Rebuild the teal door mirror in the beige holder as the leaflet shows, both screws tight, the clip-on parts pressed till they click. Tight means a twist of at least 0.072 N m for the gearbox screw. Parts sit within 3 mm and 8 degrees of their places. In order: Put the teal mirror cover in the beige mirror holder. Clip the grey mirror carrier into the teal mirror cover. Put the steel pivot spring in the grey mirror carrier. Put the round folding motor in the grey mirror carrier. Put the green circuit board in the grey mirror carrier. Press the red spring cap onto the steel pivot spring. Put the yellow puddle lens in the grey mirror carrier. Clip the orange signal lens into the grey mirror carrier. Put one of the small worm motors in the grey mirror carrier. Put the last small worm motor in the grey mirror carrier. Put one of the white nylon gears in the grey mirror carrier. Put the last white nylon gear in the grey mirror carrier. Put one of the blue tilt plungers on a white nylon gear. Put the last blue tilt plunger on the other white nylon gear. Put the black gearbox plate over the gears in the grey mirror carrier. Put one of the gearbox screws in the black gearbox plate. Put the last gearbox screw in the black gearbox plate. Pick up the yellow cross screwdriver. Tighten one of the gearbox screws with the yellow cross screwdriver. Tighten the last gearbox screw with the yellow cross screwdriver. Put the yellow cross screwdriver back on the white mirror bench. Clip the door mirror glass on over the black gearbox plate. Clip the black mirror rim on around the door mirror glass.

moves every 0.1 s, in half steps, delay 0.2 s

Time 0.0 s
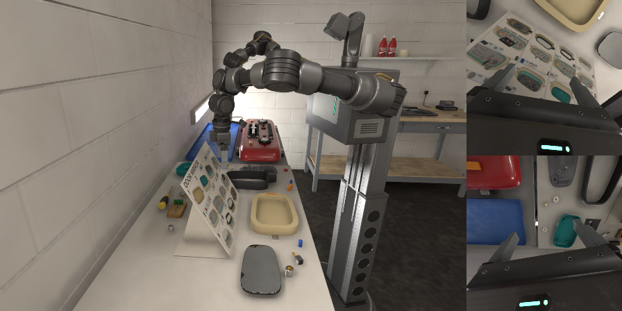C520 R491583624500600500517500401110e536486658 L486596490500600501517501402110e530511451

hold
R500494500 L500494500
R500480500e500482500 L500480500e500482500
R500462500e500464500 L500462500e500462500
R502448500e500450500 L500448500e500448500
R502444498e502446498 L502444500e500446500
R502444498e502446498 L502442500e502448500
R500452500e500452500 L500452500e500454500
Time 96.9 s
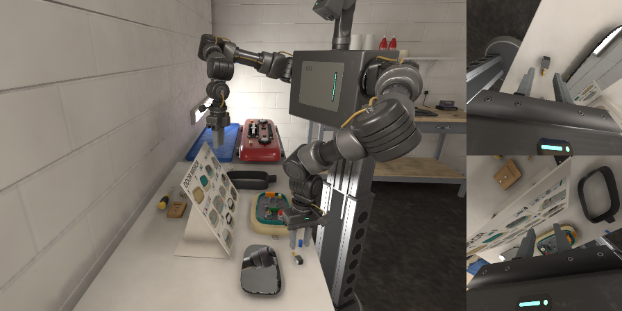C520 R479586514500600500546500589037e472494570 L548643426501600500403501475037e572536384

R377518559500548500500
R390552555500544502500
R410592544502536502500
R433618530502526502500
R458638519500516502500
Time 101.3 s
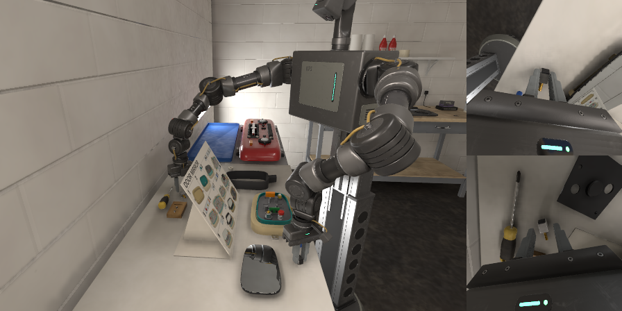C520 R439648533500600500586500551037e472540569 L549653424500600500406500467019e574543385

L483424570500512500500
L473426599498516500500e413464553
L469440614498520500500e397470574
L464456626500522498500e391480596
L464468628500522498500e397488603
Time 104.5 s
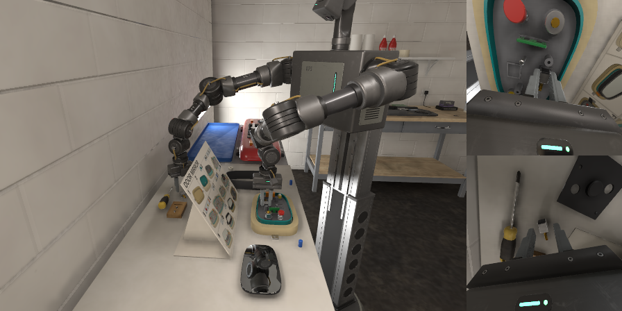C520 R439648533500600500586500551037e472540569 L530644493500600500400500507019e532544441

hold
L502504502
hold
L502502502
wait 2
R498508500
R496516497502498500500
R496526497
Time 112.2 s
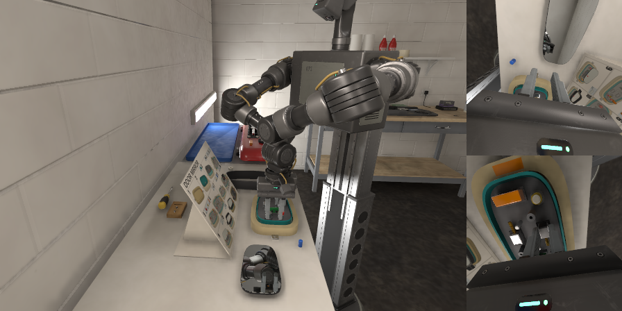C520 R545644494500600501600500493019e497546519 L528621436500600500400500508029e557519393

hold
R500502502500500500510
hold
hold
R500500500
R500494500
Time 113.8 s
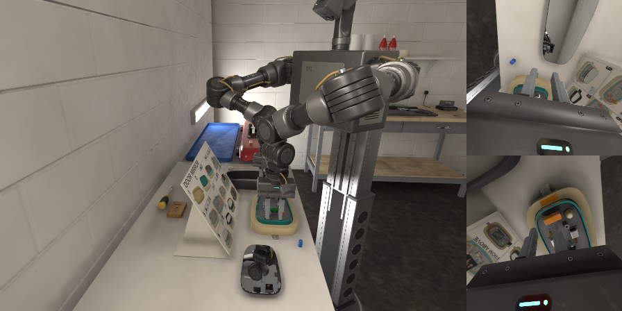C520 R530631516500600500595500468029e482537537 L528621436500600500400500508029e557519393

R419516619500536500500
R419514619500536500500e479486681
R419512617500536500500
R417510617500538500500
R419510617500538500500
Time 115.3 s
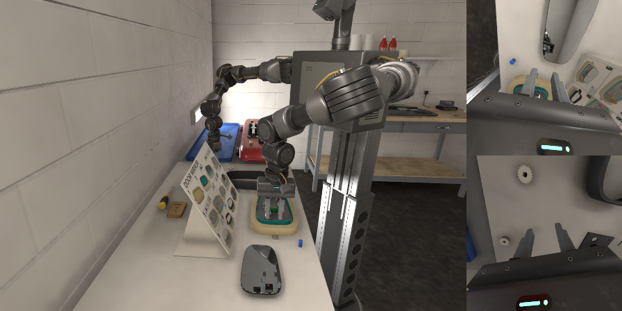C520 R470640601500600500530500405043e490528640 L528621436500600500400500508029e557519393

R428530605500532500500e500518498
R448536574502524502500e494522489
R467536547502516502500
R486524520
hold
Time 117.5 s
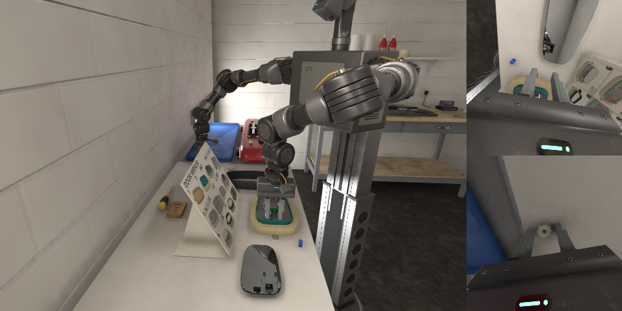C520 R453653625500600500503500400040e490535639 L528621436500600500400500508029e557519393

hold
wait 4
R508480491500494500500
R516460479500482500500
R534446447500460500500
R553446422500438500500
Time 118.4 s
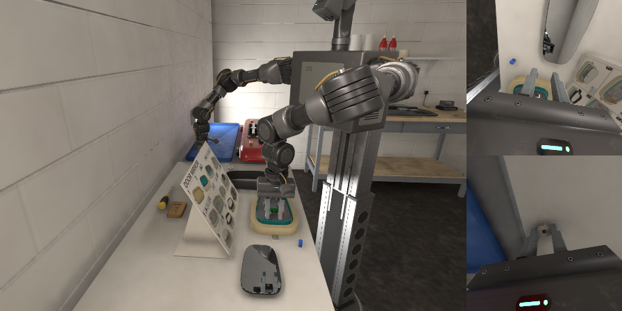C520 R453651624500600500505500400026e491535639 L528621436500600500400500508029e557519393

R566456398500422500500
R571468391500416498500
R574478386500412498500
R576484384500410498500
R576486384500410498500
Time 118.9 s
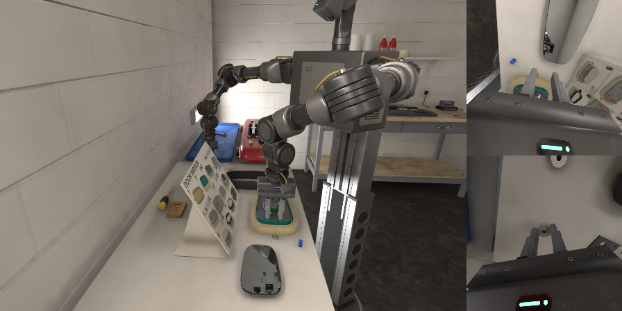C520 R467640604499600500558501418025e492528642 L528621436500600500400500508029e557519393

R578488384500410498500
R579488382500408498500e445508412
R576488384498410500500e447510392
R576488384500410500500
R576488384500410500500
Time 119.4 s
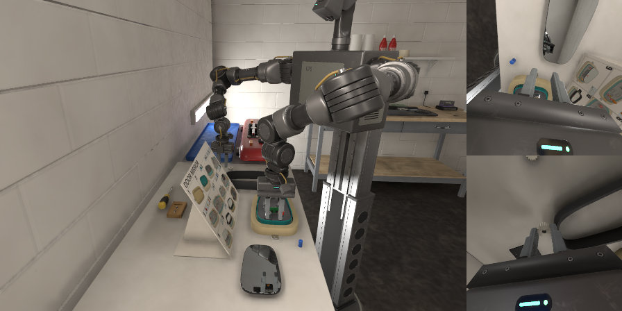C520 R485637576500600500598500481025e482530627 L528621436500600500400500508029e557519393

R576488384500410498500
R576488386500412498500e471514340
R576488384500410498500e481508328
R578486384500410500500e497506320
R576486384500410500500e512506327
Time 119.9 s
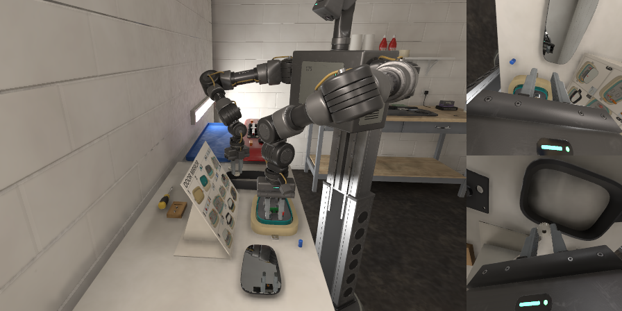C520 R503634549500600500585500552025e471534594 L528621436500600500400500508029e557519393

R576488386500412500500e527504334
R576492384500410500500e538502340
R576494386498410500500e552500349
R574502388498414500500
R570510397498420500500
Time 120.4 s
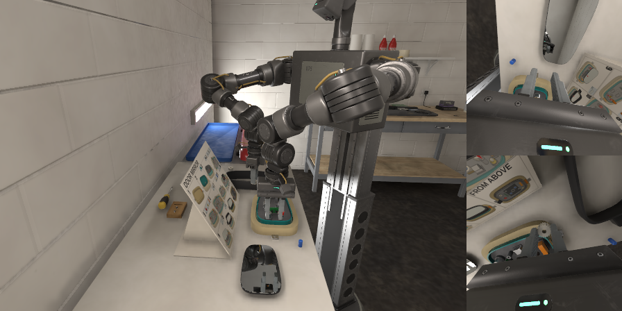C520 R522632521500600501526500597025e475535553 L528621436500600500400500508029e557519393

R553520422500440500500
R533526451500460500500
R514522478
R503510494498494500500
hold
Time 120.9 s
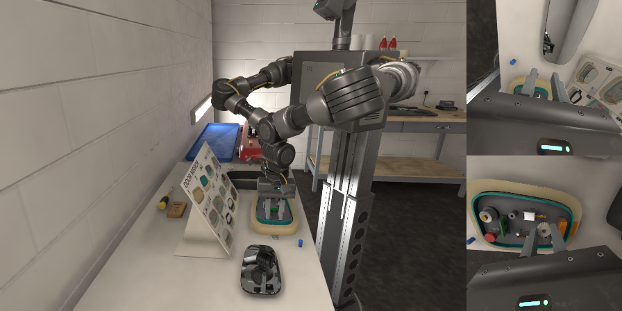C520 R535636501500600501474499597025e487538528 L528621436500600500400500508029e557519393

hold
hold
R500502498
R500504498
R500508500
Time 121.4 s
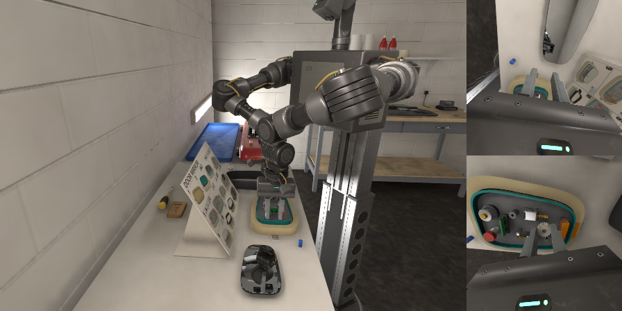C520 R535636501500600500473500596025e488539528 L528621436500600500400500508029e557519393

R500510502
R500512502
R500514500
R500514500
R500514500
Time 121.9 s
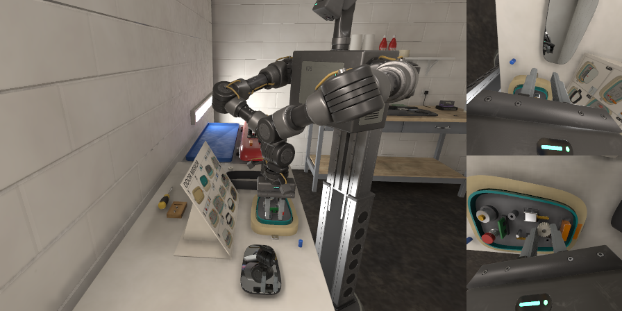C520 R535638501500600500473500596025e488541528 L528621436500600500400500508029e557519393

R500512502
R500512502
R502512500
R500514500
R500512500
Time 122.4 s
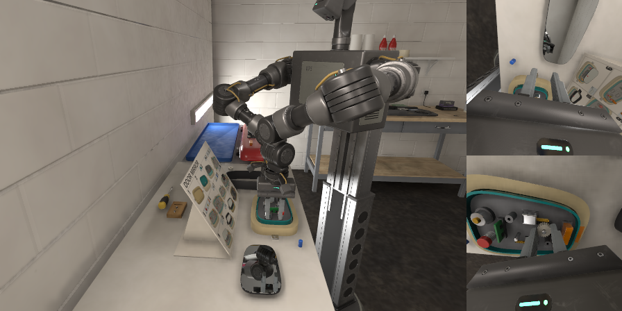C520 R535642501500600500473500596025e489543528 L528621436500600500400500508029e557519393

R500510500
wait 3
R500506500
hold
hold
R502506498
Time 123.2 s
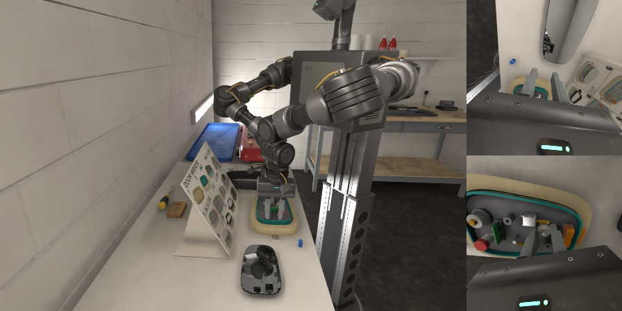C520 R535643501500600500473500596025e489545529 L528621436500600500400500508029e557519393

R502506500
R502506502
hold
R502506500
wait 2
R500506500
R500504500
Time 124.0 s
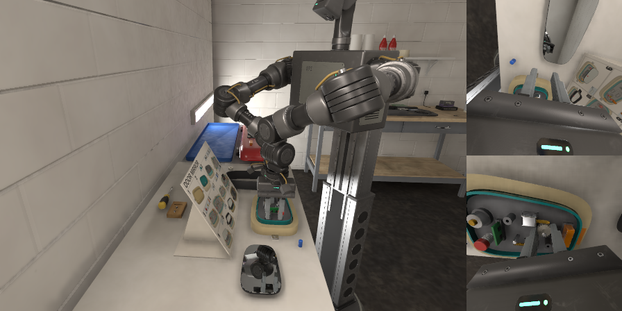C520 R535643501500600500473500596025e489545529 L528621436500600500400500508029e557519393

R498504500
R500504498
hold
R502504498
hold
R504504501
hold
R502504502
hold
R499504504
R498504502
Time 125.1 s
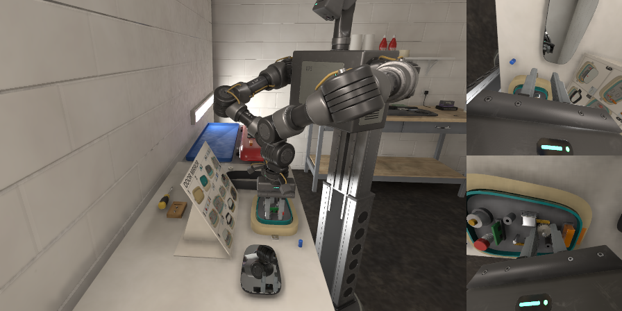C520 R535643501500600500473500596025e489545529 L528621436500600500400500508029e557519393

hold
R498504500
R500504500
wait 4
R500506500
hold
hold
hold
R500506502
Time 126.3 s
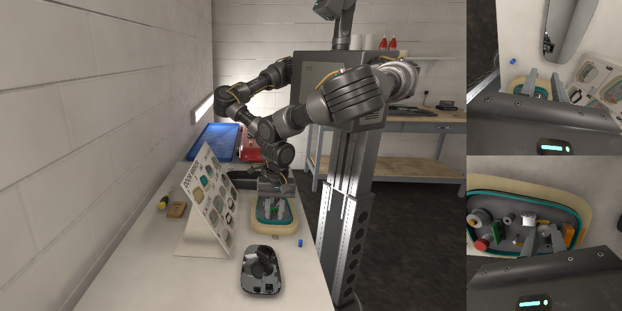C520 R535643501500600500473500596025e489545529 L528621436500600500400500508029e557519393

R500504502
R502504500
hold
R502506498
R500506498
hold
R500504498
R498504498
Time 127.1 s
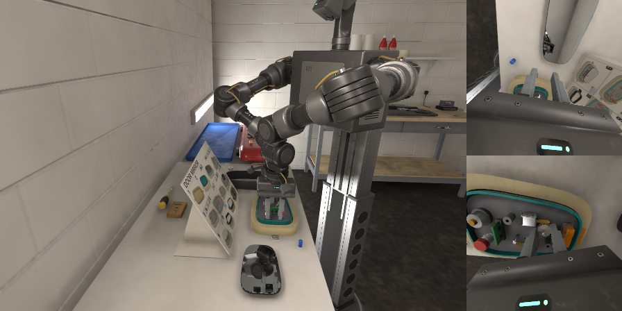C520 R535643501500600500473500596025e489545529 L528621436500600500400500508029e557519393

R496504497
R496504499
R498506502
R499504504
R499506506
hold
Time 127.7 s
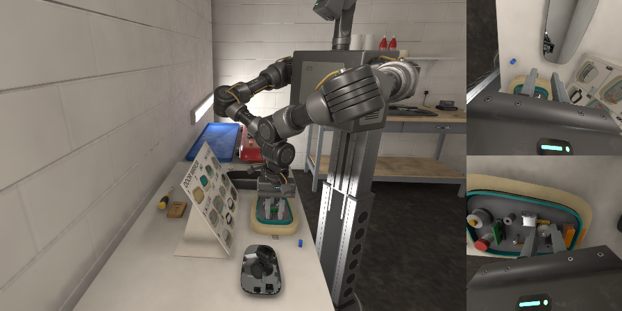C520 R535643501500600500473500596025e489545529 L528621436500600500400500508029e557519393

R501506506
R502504509
R505506507
hold
R505506505
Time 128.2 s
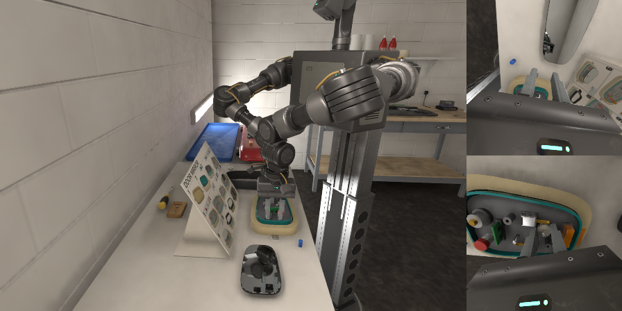C520 R535643501500600499473501596025e489545529 L528621436500600500400500508029e557519393

R507506503
R507504503
hold
R506506501
R504506499
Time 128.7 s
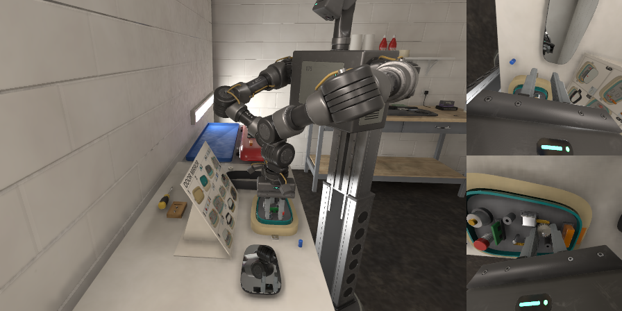C520 R535643501499600500473500596025e489545529 L528621436500600500400500508029e557519393

R502504498
R503504496
R501504496
R499504496
R495506495
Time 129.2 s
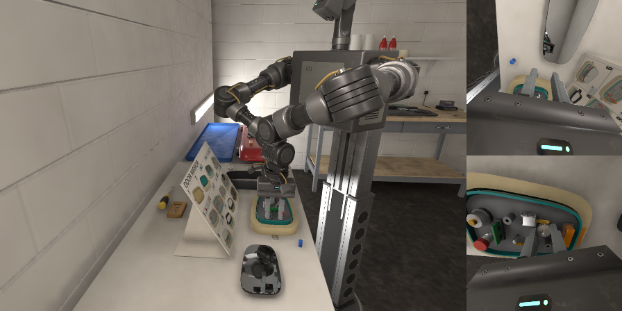C520 R535643501500600500473500596025e489545528 L528621436500600500400500508029e557519393

hold
R492504499
R492504501
R493504503
R493506505
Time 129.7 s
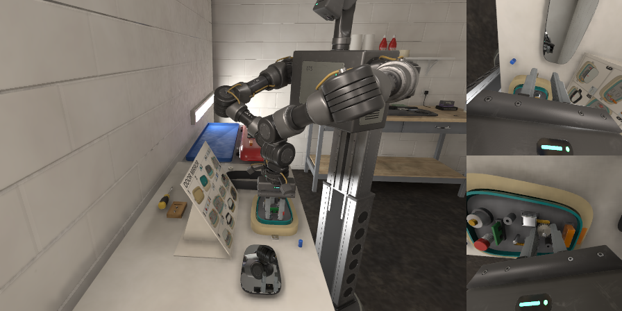C520 R535643501500600500473500596025e489545529 L529621436500600500400500508029e557519393

R493506507
R492504509
R492506511
R494506513
R494506513
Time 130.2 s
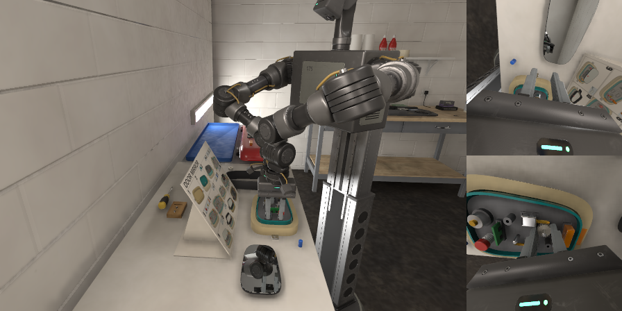C520 R535643501501600499473501596025e488545530 L529621436500600500400500508029e557519393

R493506515
R494506513
R496506509
R497506507
R499508504
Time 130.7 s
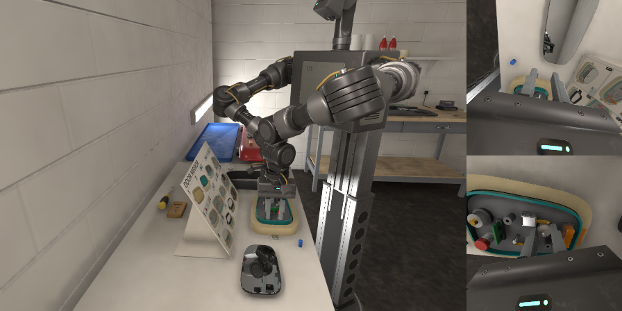C520 R535643501501600499473501596025e488545530 L529621435500600500400500508029e557519393

R500506502
R500506500
R502506498
R503506496
hold
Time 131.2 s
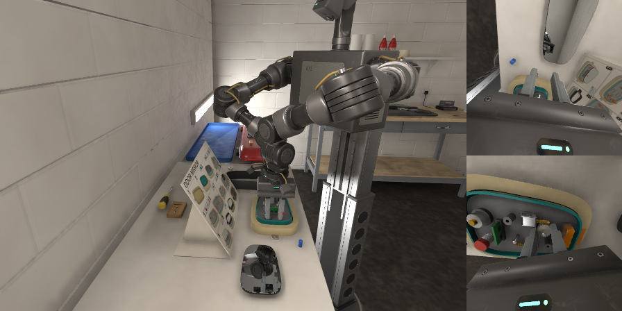C520 R535643501500600500473500596025e489545529 L528621436500600500400500508029e557519393

R502504498
hold
R504504501
R506504499
hold
R508506501
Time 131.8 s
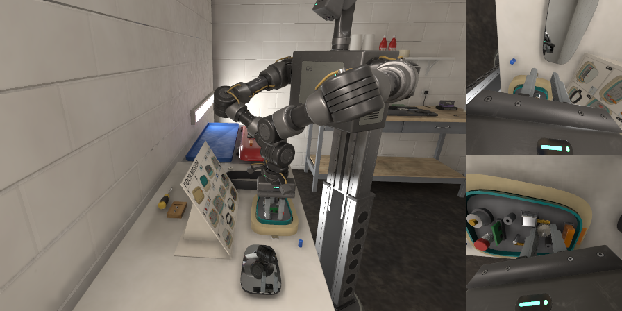C520 R535643501500600500473500596025e489545529 L528621436500600500400500508029e557519393

R506504501
R506504499
R507504497
R509506498
R509504496
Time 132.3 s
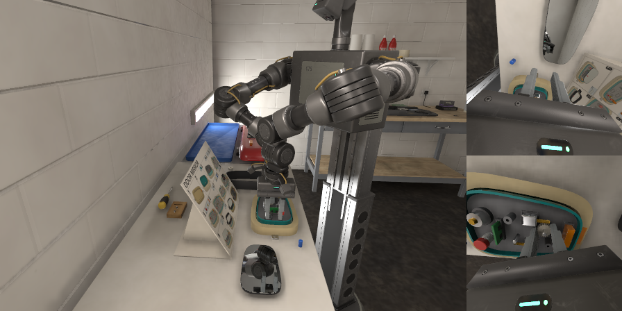C520 R535643501499600500473500596025e489545528 L528621436500600500400500508029e557519393

R509504496
R510504492
R510504492
R510504490
R508504491
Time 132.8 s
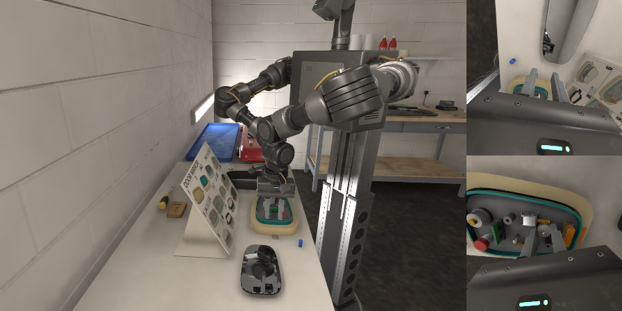C520 R535643501499600500473499596025e490545528 L528621436500600500400500508029e557519393

R503504494
R500500498500500500500
hold
hold
hold
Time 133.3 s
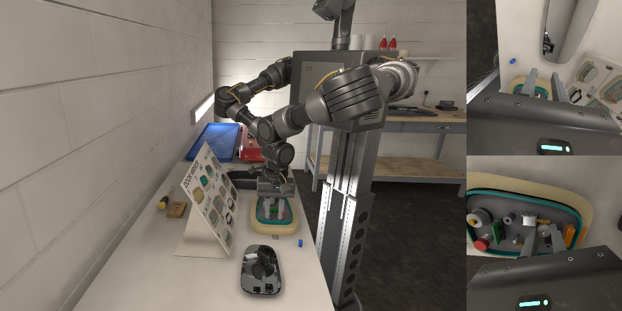C520 R535643501500600501473499596025e490545528 L528621436500600500400500508029e557519393

hold
R502500498500500500510
R502500498500500500506
hold
hold
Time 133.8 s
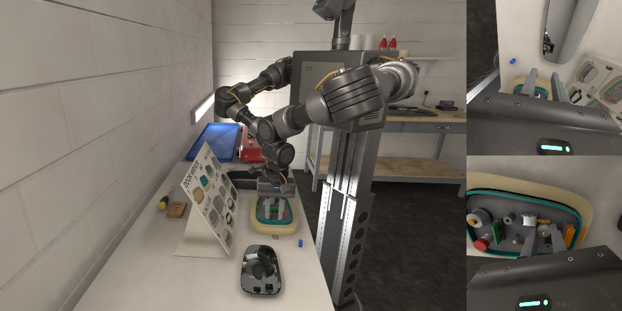C520 R535643501499600501473499596026e490545527 L528621436500600500400500508029e557519393

R500492500
R500470502
R498446512
R491428539
R483424568
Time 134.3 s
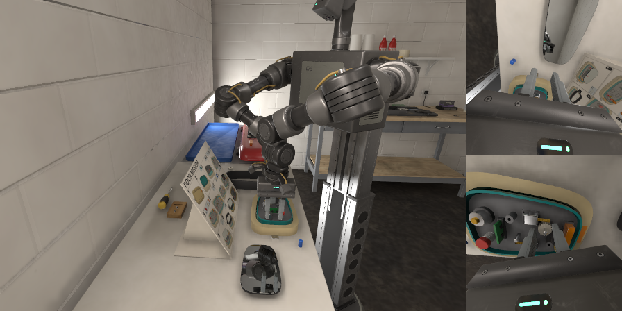C520 R536641500499600501473499596031e490544527 L528621436500600500400500508029e557519393

R476428597498500500500
R474440607498500498500
R479456594
R486470565e474472544
R494484531e488480518
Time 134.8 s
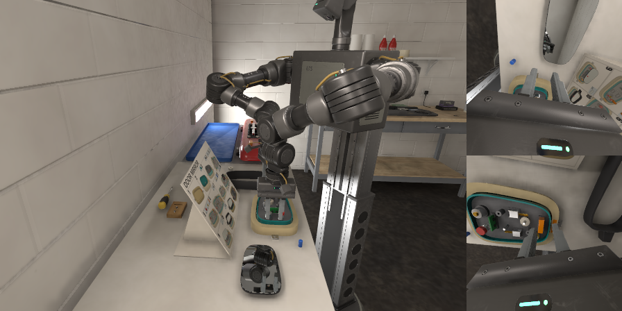C520 R532625516499600499473500596031e480532537 L528621436500600500400500508029e557519393

hold
hold
hold
hold
hold
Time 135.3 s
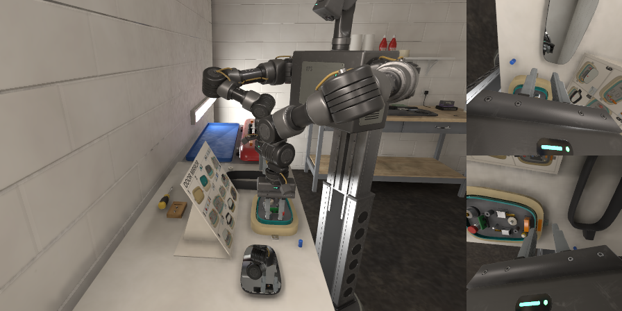C520 R530621525500600500473500596031e477528543 L528621436500600500400500508029e557519393

R500502502
R500502502
hold
hold
hold
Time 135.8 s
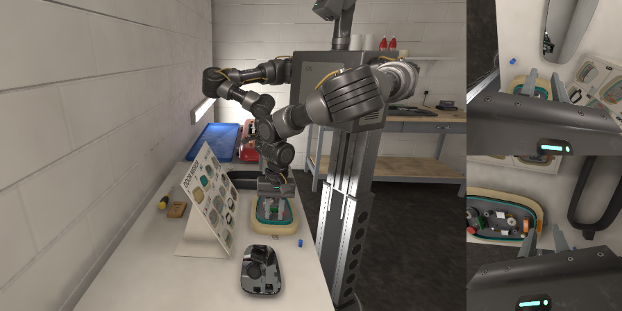C520 R530621525500600500473500596031e477528543 L528621436500600500400500508029e557519393

B498500499
B489500497
B474500493
B458500490
B449501487
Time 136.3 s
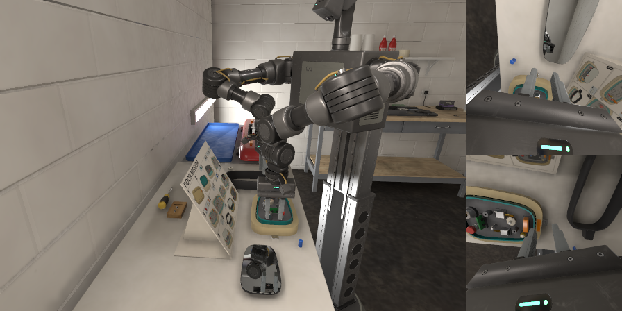C520 R530621526500600500474500596031e479528545 L529621437500600500400500508029e558519394

B444501485
B445501486
B454500490
B467500492
B483500496
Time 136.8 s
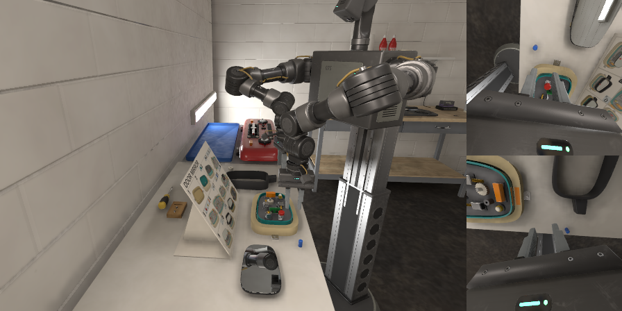C520 R555621541499600500478500598031e503528561 L549620452499600500401500513029e574519407

hold
hold
hold
hold
hold
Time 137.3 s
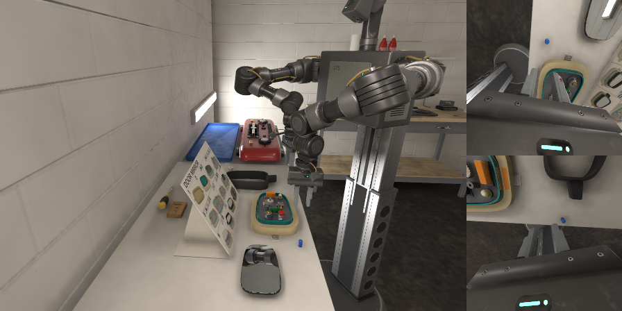C520 R562621545500600500480500598031e511528566 L555621456500600500401500514029e581519411

hold
hold
hold
R483506515500512500512 L498516491500486500503
R467512533500526500500 L499532484500472500500
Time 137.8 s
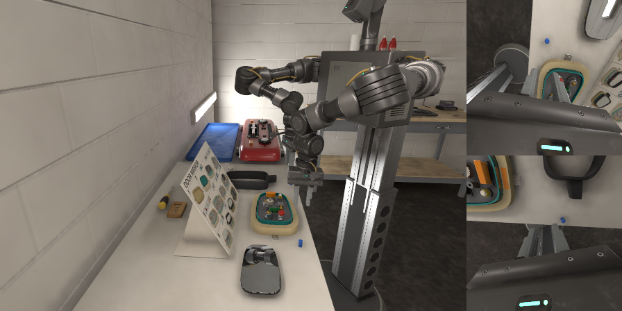C520 R562621545500600500480500598031e511528566 L555621456500600500401500514029e581519411

R443520556500546500500 L500558469500450500500
R423526573500560500500 L495576460500434500500
R411530585500568500500 L494586456500426500500
R408532591500572500500 L494584456500428500500
R408532593500574500500e509500669 L498570467500444502500e517550495
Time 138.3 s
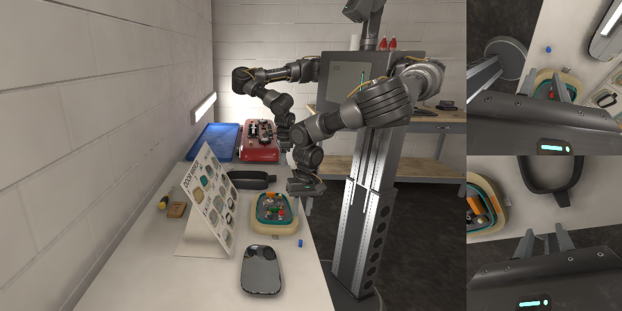C520 R553624554500600500506500600043e507530584 L555631451500600500401500486032e583527409

R408532593500574500500e520494656 L500550478500464502500
R406532590500572502500 L502524490500484502500
R406532590500574502500 L501510496500494500500
R406532590500574500500 L500500500
R406532590500574500500
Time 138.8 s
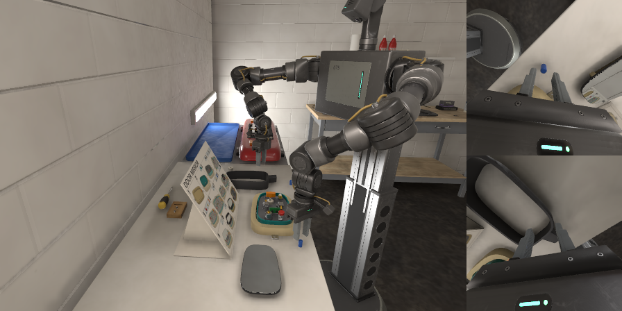C520 R530632575500600500562499579043e509530623 L554645444500600500415500448032e587538408

R406534590500574500500
R406534588500574502500e528502556
R411536585500570502500
R418538578500562502500
R438538560500548500500
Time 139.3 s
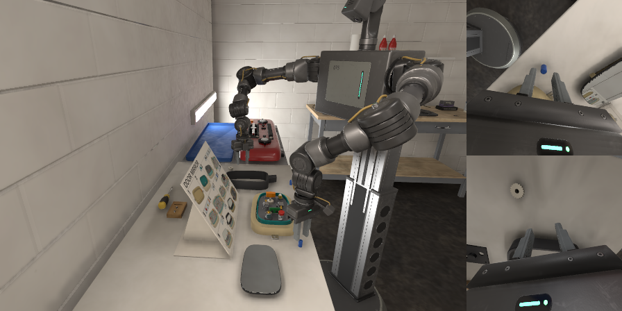C520 R508640597501600500596499528043e517532643 L554645444500600500415500447032e587538408

R460534537500530500500
R481520515500514502500
R495508505
hold
hold
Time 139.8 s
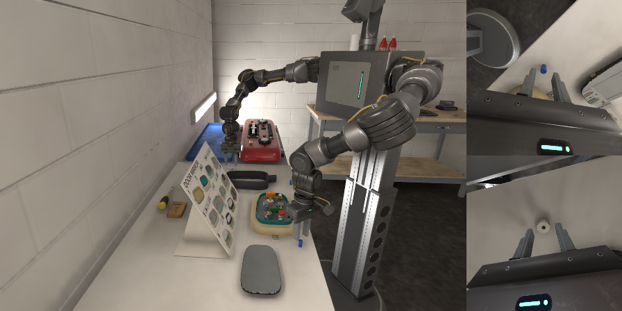C520 R494649610501600500600499493043e520536646 L554645444500600500415500447032e587538408

hold
hold
hold
R501500496
hold
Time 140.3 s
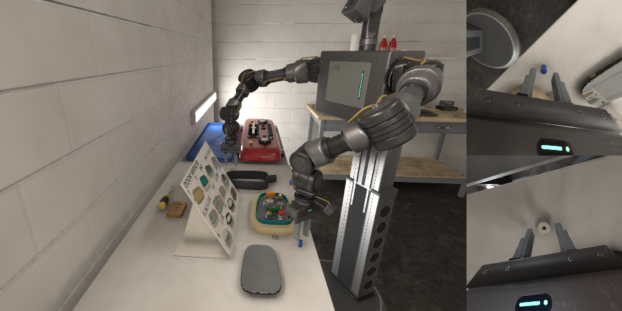C520 R494649610500600500600500493043e520536646 L554645444500600500415500447032e587538408

hold
hold
R500508500
R500518502
R500520502502500500500
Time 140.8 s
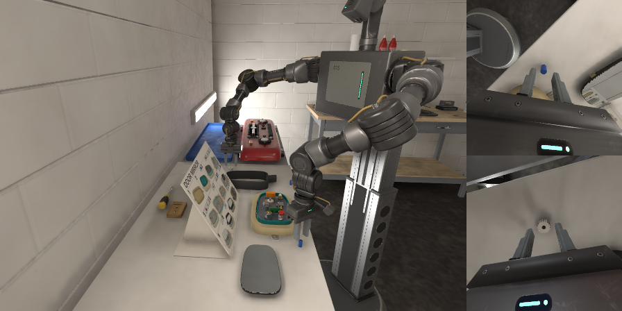C520 R494649609500600500600500493043e520536646 L554645444500600500415500447032e587538408

R500518500
R500510500
R500506500
hold
hold
